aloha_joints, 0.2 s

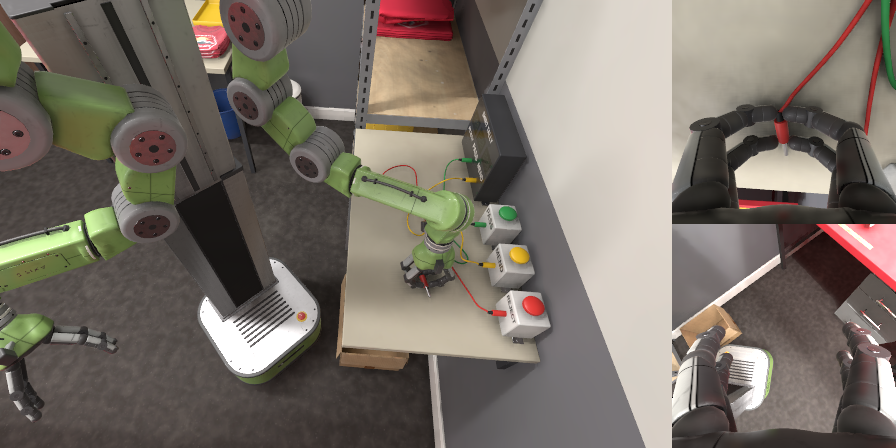R joints 99 -58 69 88 93 -143 49, 193 -391 89, 59 14 -79, 15 -99 -7, 126, tips 18 -74 147, 18 74 147, -18 74 147, -18 -74 147. L joints 20 -16 55 56 42 -111 -111, 480 314 1, 11 -8 -99, 60 80 0, 4, tips 18 6 131, 18 -15 131, -18 -13 130, -18 13 130. Torso joints 841. Base. Camera 602 -109 776, -42 39 -82, 65 76 2
[0.351, -0.277, 0.962, 0.979, 0.738, -1.933, -1.935, 0.03, 0.018, 0.006, 0.131, 0.018, -0.015, 0.131, -0.018, -0.013, 0.130, -0.018, 0.013, 0.130, 1.729, -1.009, 1.200, 1.527, 1.623, -2.494, 0.863, 1.00, 0.018, -0.074, 0.147, 0.018, 0.074, 0.147, -0.018, 0.074, 0.147, -0.018, -0.074, 0.147, 0.841, 0.000, 0.000, 0.000]

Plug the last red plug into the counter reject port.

[0.352, -0.277, 0.964, 0.979, 0.741, -1.936, -1.934, 0.00, 0.018, -0.009, 0.118, 0.018, 0.011, 0.113, -0.018, 0.011, 0.113, -0.018, -0.011, 0.113, 1.729, -1.009, 1.200, 1.527, 1.624, -2.495, 0.864, 1.00, 0.018, -0.074, 0.147, 0.018, 0.074, 0.147, -0.018, 0.074, 0.147, -0.018, -0.074, 0.147, 0.841, 0.000, 0.000, 0.000]
